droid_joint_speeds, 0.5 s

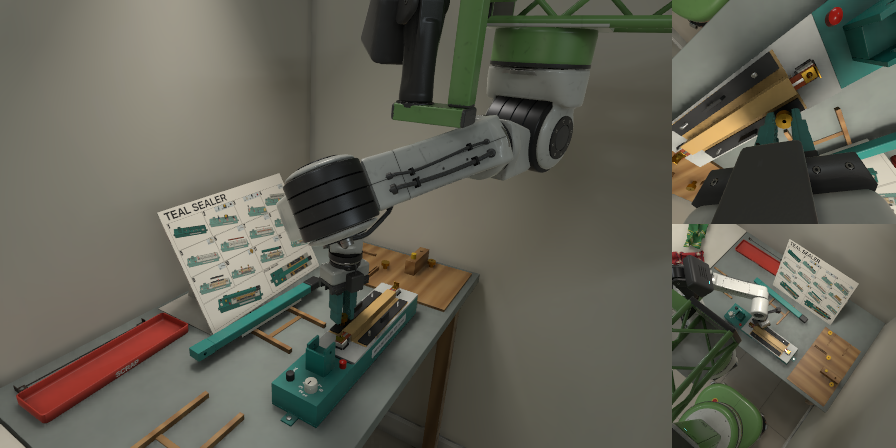R joints -71 84 121 123 -66 -68 144, 614 67 86, 1 0 -100, 38 93 0, 23. Torso joints 482. Base. Camera 208 762 617, 49 -79 -37, -84 -54 3

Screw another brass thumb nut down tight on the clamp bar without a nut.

[0.00, 0.00, 0.00, -0.01, -0.01, 0.00, 0.01, 0.60, 0.000, 0.000, 0.000, 0.000]
